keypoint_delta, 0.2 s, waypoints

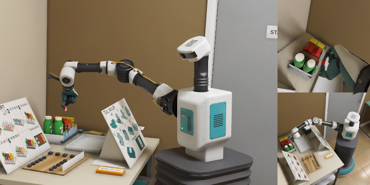R -395 406 2087, -17 99 3, 16 0 99, 15, tips 16 26 107, 17 66 108, 6 45 63, -10 42 56, -22 41 51. Base. Camera 1470, 1 14 99, 100 -5 0

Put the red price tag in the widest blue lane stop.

R500500499502499515497499486t500505498i501493497r500500500l500500500 B476477492
